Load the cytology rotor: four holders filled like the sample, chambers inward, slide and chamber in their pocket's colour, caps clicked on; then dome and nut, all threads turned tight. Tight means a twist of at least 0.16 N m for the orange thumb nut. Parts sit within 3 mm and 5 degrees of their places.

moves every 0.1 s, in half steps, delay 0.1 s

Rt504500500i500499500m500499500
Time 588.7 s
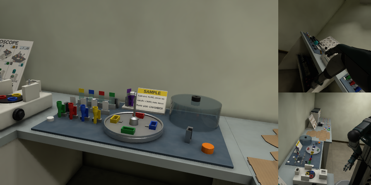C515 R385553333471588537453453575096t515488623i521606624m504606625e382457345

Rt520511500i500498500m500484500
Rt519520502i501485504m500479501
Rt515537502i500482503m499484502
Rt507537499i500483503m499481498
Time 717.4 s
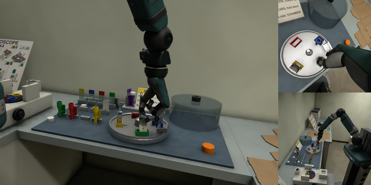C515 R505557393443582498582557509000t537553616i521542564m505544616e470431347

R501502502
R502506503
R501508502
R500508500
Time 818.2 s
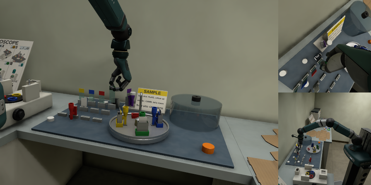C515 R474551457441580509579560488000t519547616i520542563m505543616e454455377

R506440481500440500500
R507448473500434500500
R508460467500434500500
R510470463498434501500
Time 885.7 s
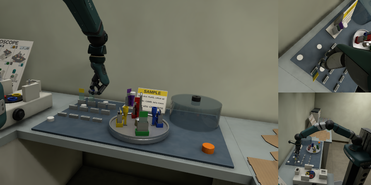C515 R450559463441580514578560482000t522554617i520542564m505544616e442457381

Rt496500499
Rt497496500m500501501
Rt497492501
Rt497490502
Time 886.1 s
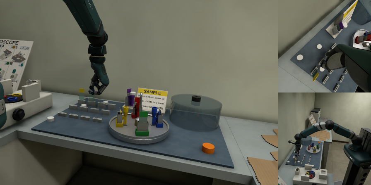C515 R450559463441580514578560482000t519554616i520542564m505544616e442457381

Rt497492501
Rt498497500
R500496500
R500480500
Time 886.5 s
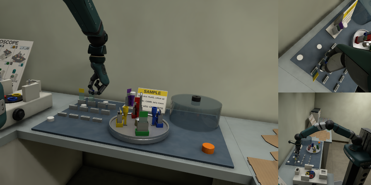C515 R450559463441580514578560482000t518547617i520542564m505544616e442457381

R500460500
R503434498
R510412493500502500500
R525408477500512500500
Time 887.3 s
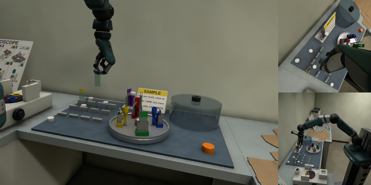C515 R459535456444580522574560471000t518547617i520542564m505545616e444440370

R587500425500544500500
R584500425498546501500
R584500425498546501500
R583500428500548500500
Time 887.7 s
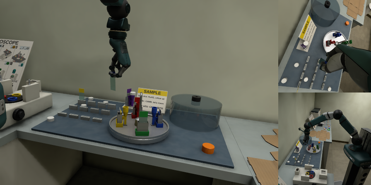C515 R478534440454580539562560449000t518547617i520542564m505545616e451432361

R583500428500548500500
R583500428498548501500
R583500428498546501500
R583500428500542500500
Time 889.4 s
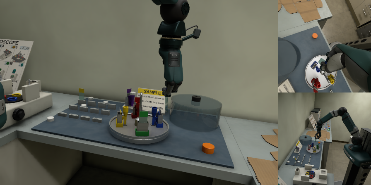C515 R524538402492580560511560421000t518547617i520542564m505545616e468427343

R495502521497504502500
R495502534495506504500
R493502542495506504500
R493506542495506504500
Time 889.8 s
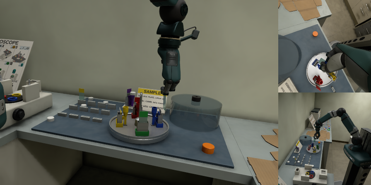C515 R523538407492581558507559419000t518547617i520542564m505545616e469430346

R493514535495506504500
R497518520
R500518507
R500516500
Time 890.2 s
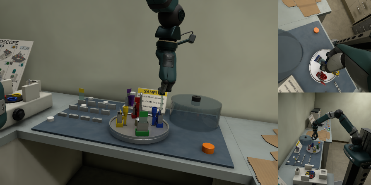C515 R522541413492582556503556417000t518547617i520542564m505545616e470435351

R500514500
R500516500
R500516500
R500514500
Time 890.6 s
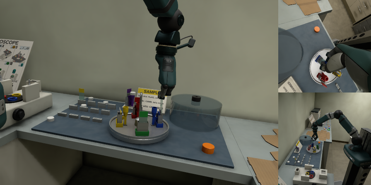C515 R522544413492582556503557418000t518547617i520542564m505545616e471436352

R500510500
hold
hold
hold
R502508496
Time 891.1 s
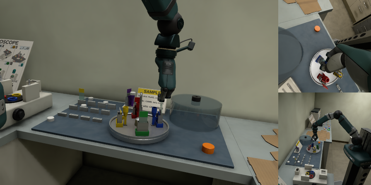C515 R522546413493582556503557418000t518547617i520542564m505545616e472437353

R504518495
R504528495
R503530498
R502526499
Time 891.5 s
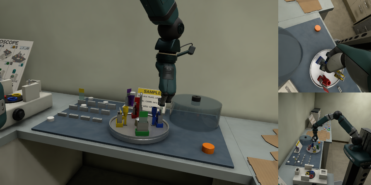C515 R523550413492582556503557418000t518547617i520542564m505545616e473439353

R500518500
R500510500
hold
R500500500
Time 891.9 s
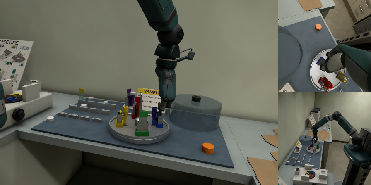C515 R523554413492582556503557418000t518547617i520542564m505545616e474441355

hold
Rt507506500
Rt516513495m500500499
Rt516512495
Rt514508495
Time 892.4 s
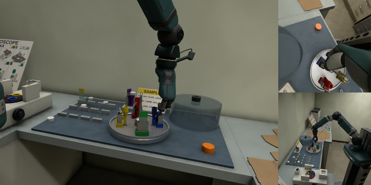C515 R523554413492582556503557418000t529554615i520542564m505545616e474441355

hold
Rm500500501
Rt500501499
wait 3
R497476500
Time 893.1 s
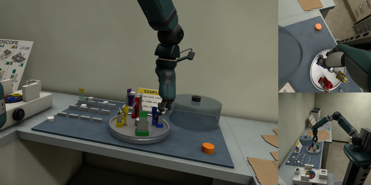C515 R523554413492582556503557418000t538560611i520542564m505545616e474441355

R494452502500496500500
R481432511500486500500
R465428523500478500500
R443444541502472499500
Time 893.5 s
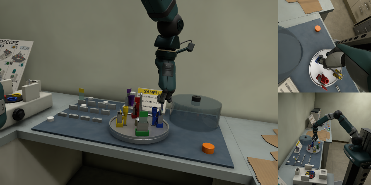C515 R521545413490582556506557418000t538560611i520542564m505545616e471436353

R424468552502468499500
R413486560502464499500
R411496562502460499500
R413500560503458500500
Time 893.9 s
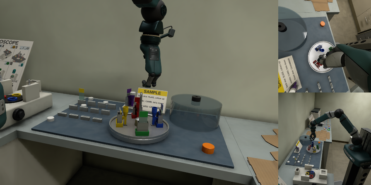C515 R508537422480582554522558421000t538560611i520542564m505545616e462432354

R413500560503456500500
R413500560503456500500
R413500560503456500500
R413500560503456500500
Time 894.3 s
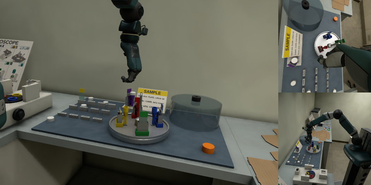C515 R486537437462581545548559435000t538560611i520542564m505545616e455433360

R411500562503456500500
R411500562503456500500
R410502560503458500500
R411506562503462500500
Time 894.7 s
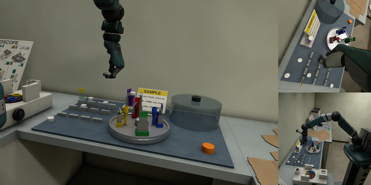C515 R466537449449580531566560455000t538560611i520542564m505545616e447437367

R414516559503466500500
R424536552503470500500
R439554542503474500500
R463558524502484499500
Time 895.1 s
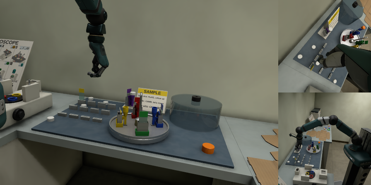C515 R448541461443580518576560474000t538560611i520542564m505545616e440446375

R485550511502492499500
R498528501
R500510500
hold
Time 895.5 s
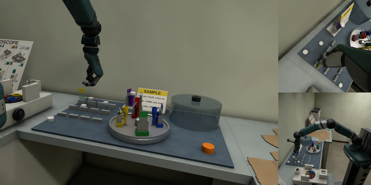C515 R443551464441580514578560481000t538560611i520542564m505545616e438453380

R500500500500500500500
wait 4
Rt499495504
Rt499494504
Rt499494504
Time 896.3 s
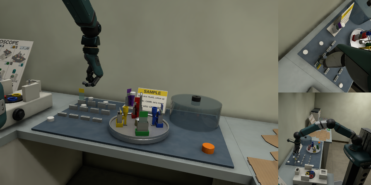C515 R443551464441580514578560481000t537558613i520542564m505545616e438453380

Rt500496503
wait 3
Rt500499500
hold
hold
R488510501
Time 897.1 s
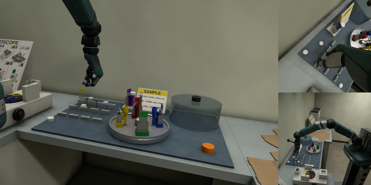C515 R443551464441580514578560481000t537552616i520542564m505545616e438453380

R477520502
R475530503
R481534501t500501500
R492528503
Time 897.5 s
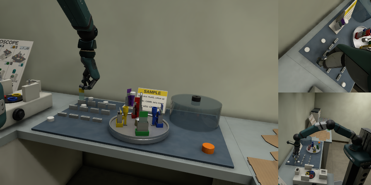C515 R439556465441580514578560481000t537552616i520542564m505545616e437455381

R499518506
R501510504
hold
hold
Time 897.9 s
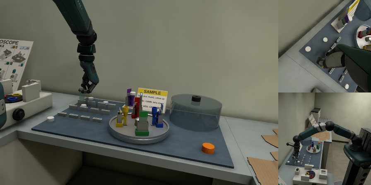C515 R438559465441580514578560481000t537553616i520542564m505545616e436458382

hold
Rt488502500
hold
Rt488502500
Rt490502500
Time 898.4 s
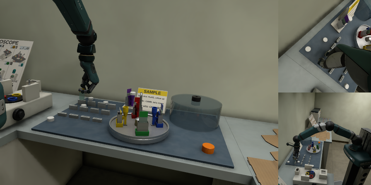C515 R438559465441580514578560481000t529554617i520542564m505545616e436458382

hold
hold
Rt497501499
Rt495496500m500500499
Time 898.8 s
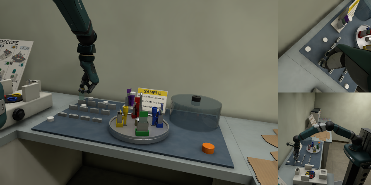C515 R438559465441580514578560481000t520554617i520542564m505545616e436458382

Rt497491502
Rt496488502
Rt496488502
Rt497492501m500501501
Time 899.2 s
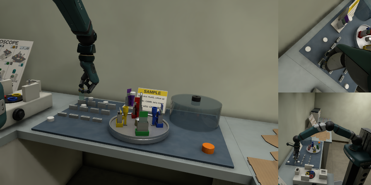C515 R438559465441580514578560481000t519551617i520542564m505544615e436458382

R500496500t498500499m499501502
R500480500
R500460500500496500500
R505436496500484500500t496501499m501500499
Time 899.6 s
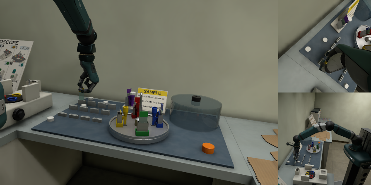C515 R438558465441580514578560481000t518545618i520542564m504545617e436457382

R511420492500468500500t495501499
R524418478500452500500t494501499m501499498
R536426464500440500500t493501499m500498498
R546446454500434500500m500497498
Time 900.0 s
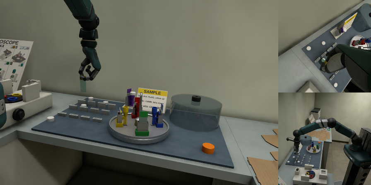C515 R441542463440580501580560499000t517546617i520542564m505546616e437449378

R551468448500432500500m500496498
R551486448500432500500
R549494448498432501500
R549498448498432501500
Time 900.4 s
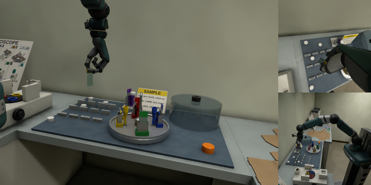C515 R451534451447580473571560537000t518544617i520542564m506545616e442441371

R549500448500434500500
R550498447500434500500
R551500444498432501500
R552500443500432500500
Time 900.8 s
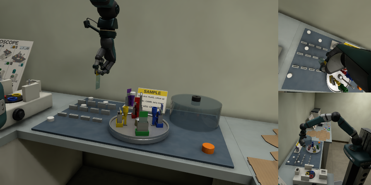C515 R463534439466580451546560566000t517544618i520542564m506544616e446437367

R556502440500432500500
R559502435500436500500
R560508432498440501500
R551514444500454500500
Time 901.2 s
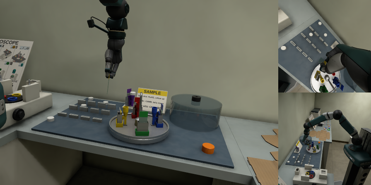C515 R474534428490580441514560579000t517544618i520542564m506544615e450432362

R536518461500470500500
R517512483500486500500
hold
R500500500
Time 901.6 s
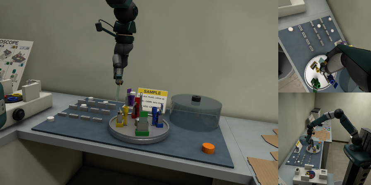C515 R484537417508580440490560579000t517544618i520542564m506543615e454430358

R500500500
hold
hold
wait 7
R503500490500504500500
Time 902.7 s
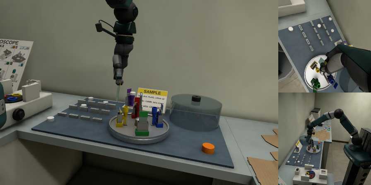C515 R484538417508580440490560579000t517543618i520542564m506543615e454431358

R506500478500508500500
R508500467500518500500
R511502460500524500500
R511508460500524500500
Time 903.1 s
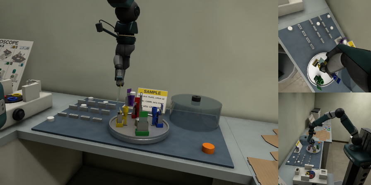C515 R485538412502580440498560580000t517543618i520542564m505543615e454429356

R509514464500520500500
R506516478500512500500
R503518493
R500518500
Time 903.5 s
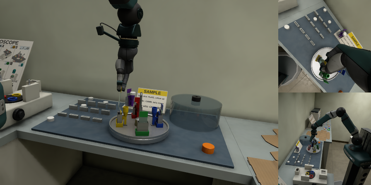C515 R487540406495580440507560580000t517543618i520542564m505543615e455427353

R500516500
R500514500
R500514500
R500514500
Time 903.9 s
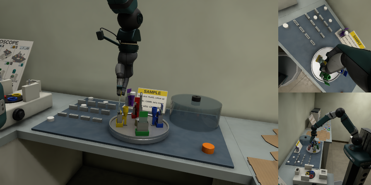C515 R487544406495580440507560580000t517543618i520542564m505543615e456428354

R500510500
hold
hold
R500500500
hold
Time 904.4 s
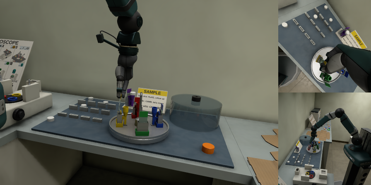C515 R487546406495580440507560580000t517543618i520542564m505543615e457429355

R500502500
R495508504
R490516507
R490524507
R494530505
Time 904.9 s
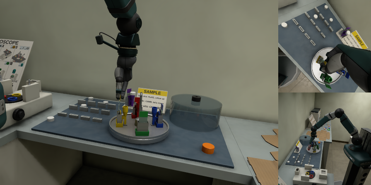C515 R486547406495580440507560580000t517543618i520542564m505543615e457430356

R497528502
R499520498
R499510498
R500504500t495503499m500503502
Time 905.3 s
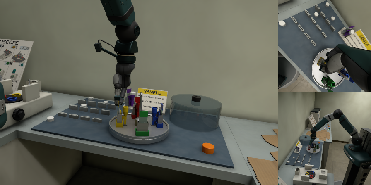C515 R485553407495580440507560580000t517543618i520542564m505542614e458433359

Rt494503499m500505504
Rt493503498m500507505
Rt491503498m499508505
Rt490502498m498507505
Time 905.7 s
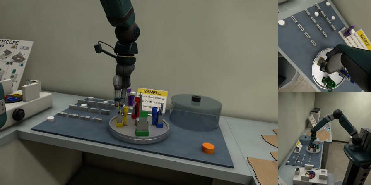C515 R485553407495580440507560580000t517545618i520542564m505544616e458433359

Rt489502498
R498496501
R498490501
R500482500
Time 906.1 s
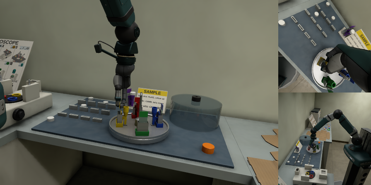C515 R485553407495580440507560580000t514546617i520542564m503552621e458433359

R500476500
R499474498
R499472498
R500470500
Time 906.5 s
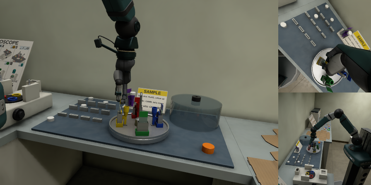C515 R485549407495580440507560580000t513547617i520542564m502554622e457431357

R500472500
R500476500
R500486500
Rt508500501m501494497
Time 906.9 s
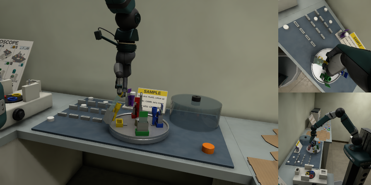C515 R485543407495580440507560580000t509546617i520542564m502555623e455428354

Rt513500501m502492496
Rt514500500m502492495
Rt513499499
Rt506498499m501496497
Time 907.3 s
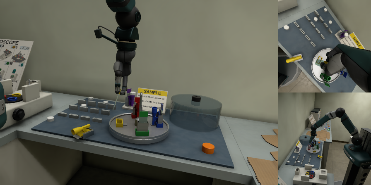C515 R485542407495580440507560580000t520545618i520542564m504549619e455428354

Rt498499500
Rt493500500
hold
hold
